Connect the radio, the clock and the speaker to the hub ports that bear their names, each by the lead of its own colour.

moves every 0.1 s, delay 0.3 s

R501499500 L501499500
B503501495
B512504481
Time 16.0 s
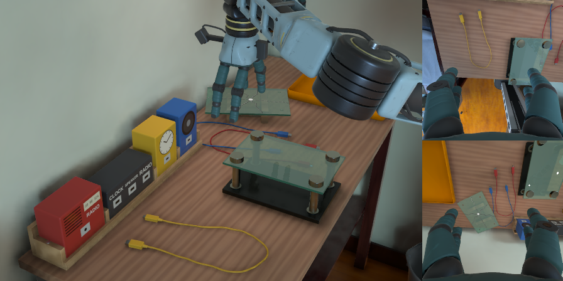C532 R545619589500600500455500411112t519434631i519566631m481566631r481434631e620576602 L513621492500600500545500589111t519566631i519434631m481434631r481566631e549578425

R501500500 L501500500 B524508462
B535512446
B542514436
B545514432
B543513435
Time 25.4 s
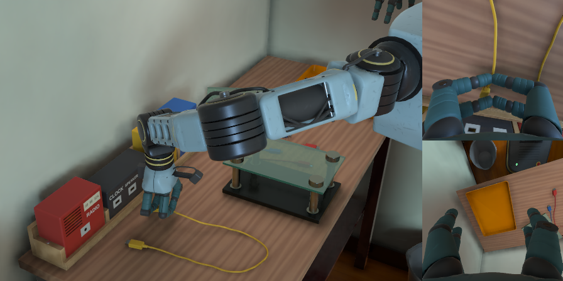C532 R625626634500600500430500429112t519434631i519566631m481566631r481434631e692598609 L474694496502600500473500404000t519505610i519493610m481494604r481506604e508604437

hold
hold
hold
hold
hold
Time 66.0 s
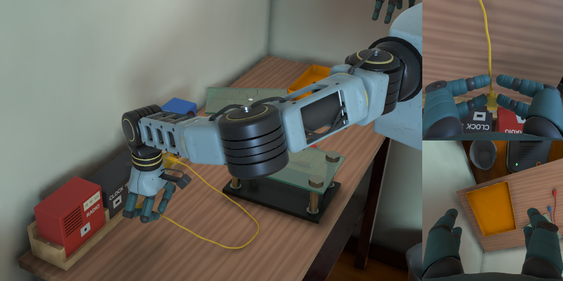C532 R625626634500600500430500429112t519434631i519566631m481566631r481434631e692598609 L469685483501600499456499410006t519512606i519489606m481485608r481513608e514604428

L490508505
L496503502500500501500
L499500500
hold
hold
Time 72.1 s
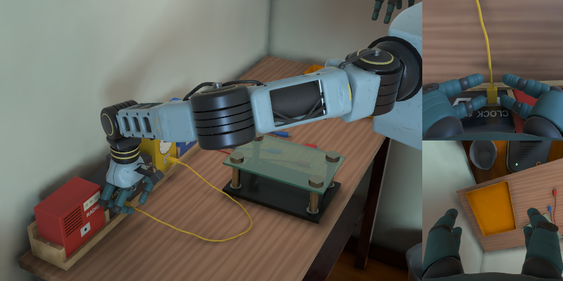C532 R625626634500600500430500429112t519434631i519566631m481566631r481434631e692598609 L456688494500600498447499415024t519520609i519479609m481482606r481520608e505604444

L546471522501535500500
L545482531501541500500
L543491537501545500500m500499500
L541496540501546500500
L540499541501547500500e488494524
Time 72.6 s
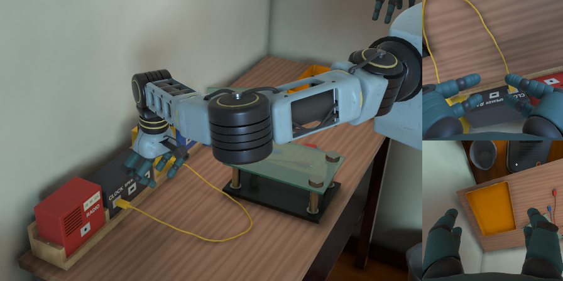C532 R625626634500600500430500429112t519434631i519566631m481566631r481434631e692598609 L472672498498600500423499436032t519524609i519476609m481476609r481525609e510602433

L539499542502546499500e487492527
L539499542502546499500
L539499542502546499500
L539499541502546499500
L539500541502546499500
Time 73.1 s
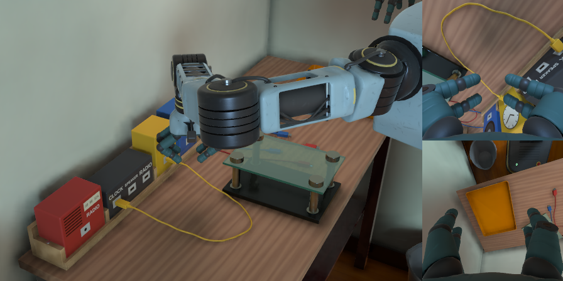C532 R625626634500600500430500429112t519434631i519566631m481566631r481434631e692598609 L489671516499600502400499498032t519524609i519476609m481475609r481525609e506600440

L539500541502545498500
L539500542502545498500e492493547
L538499542502545498500e494496547
L538499542502546498500e497495549
L538499541501546498500
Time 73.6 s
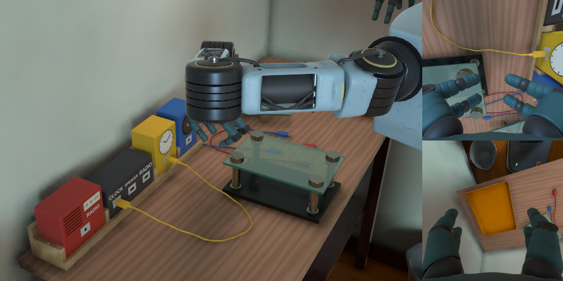C532 R625626634500600500430500429112t519434631i519566631m481566631r481434631e692598609 L505671534502600504421500561032t519524609i519476609m481475609r481525609e501598455

L539500541501546498500
L538499541501546498500
L538499542501545498500
L538500542501545498500
L539500542501545498500
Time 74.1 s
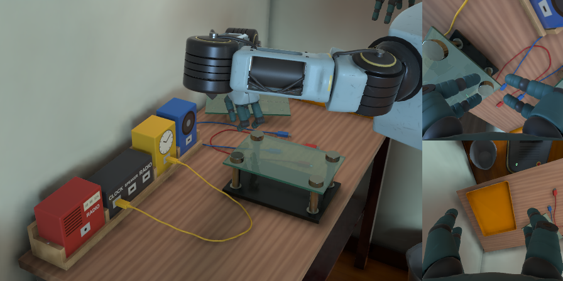C532 R625626634500600500430500429112t519434631i519566631m481566631r481434631e692598609 L521671552507600501477501597032t519524609i519476609m481475609r481525609e499597477

L539500541500546498500
L538501541500545498500
L538507542500543499500
L537515541500539499500
L531530533500531499500
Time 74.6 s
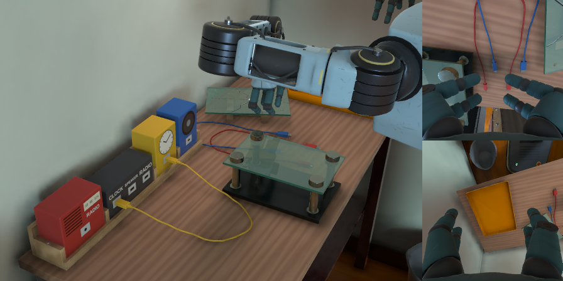C532 R625626634500600500430500429112t519434631i519566631m481566631r481434631e692598609 L538671571509599494543501590032t519524609i519476609m481475609r481525609e506599501

L522542523501522499500
L511543512501512500500
L503536504
L499521500
hold
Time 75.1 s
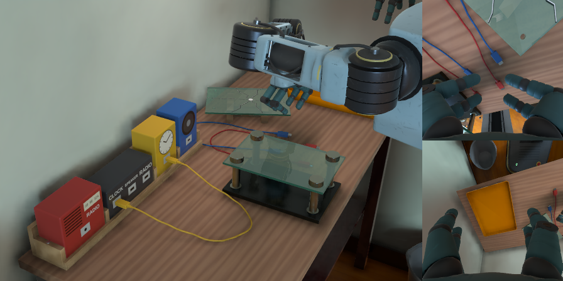C532 R626626635500600500430500429112t519434631i519566631m481566631r481434631e692598609 L551682586507599489581501559032t519524609i519476609m481475609r481525609e520606521

hold
hold
hold
hold
L499500498
L499500497
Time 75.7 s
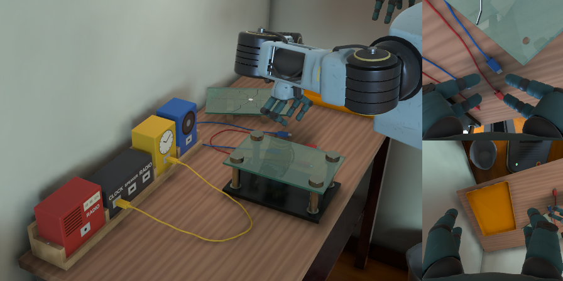C532 R626626634500600500430500429112t519434631i519566631m481566631r481434631e692598609 L551689587507599490582501557032t519524609i519476609m481475609r481525609e523612523

hold
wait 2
L502504498
L504509498
L504516497500500499500
L503521497
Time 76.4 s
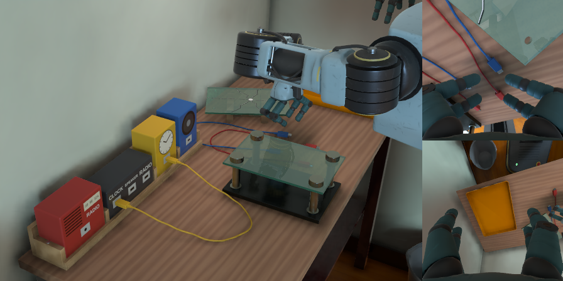C532 R625626634500600500430500429112t519434631i519566631m481566631r481434631e692598609 L551689586507599490582501557032t519524609i519476609m481475609r481525609e523612522

L502523498
L501523498
L501518499
L500514498t500494500i500506500m500506500r500494500
L500508499t500496500i500503500m500503500r500497500
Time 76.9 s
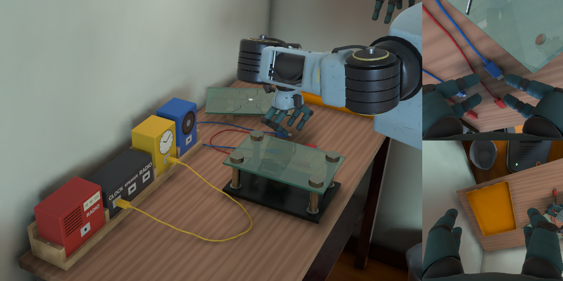C532 R625626634500600500430500429112t519434631i519566631m481566631r481434631e692598609 L552697586508599489582500557032t519524609i519476609m481475609r481525609e525615523

Lt500498499i500504498m500504498r500496498
Lt500495500i500505500m500505500r500495500
hold
Lm500504501r500496501
Lm500505500r500495500
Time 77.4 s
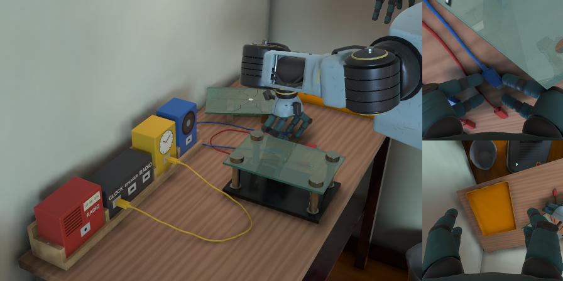C532 R626626634500600500430500429112t519434631i519566631m481566631r481434631e692598609 L552702586507599490582500557025t519521608i519479608m481479609r481521608e526618523

Li500501500m500501500r500499500
Lt500498499i500503498m500502498r500498498
Lt500497498i500506497m500504497r500496497
L501500498t500496497i500507496m500505496r500495496
L506498497t500495498
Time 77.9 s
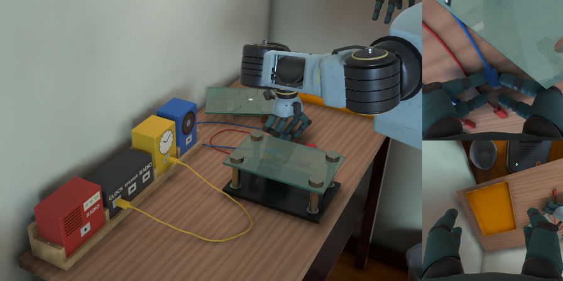C532 R626626634500600500430500429112t519434631i519566631m481566631r481434631e692598609 L553701586507599490582500557017t519516609i519483609m481485609r481516609e526618523

L513496495i500506497m500503499r500497499
L521495493
L526496492m500502500
L529497493500496500500r500499500
L530498496500492500500
